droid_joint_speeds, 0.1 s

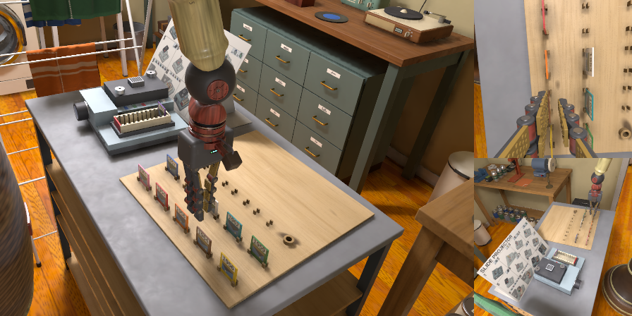R joints 6 27 39 98 3 15 -109, 507 -44 111, 0 1 -100, 99 17 0, 15. Torso joints 396. Base. Camera 226 -590 671, 44 68 -58, 87 -48 10

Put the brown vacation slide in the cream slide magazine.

[0.12, 0.09, 0.04, -0.07, 0.04, -0.06, -0.21, 0.89, 0.000, 0.000, 0.000, 0.00]
